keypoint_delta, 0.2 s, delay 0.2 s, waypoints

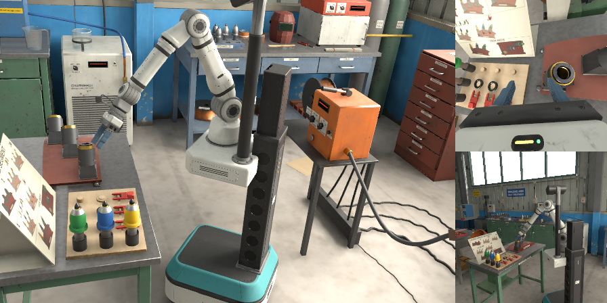R -432 817 1602, -47 76 -44, -47 20 86, 68. Base. Camera 999, 4 45 89, 100 -8 0

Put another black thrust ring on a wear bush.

R548526415506515515502501505 B501500500
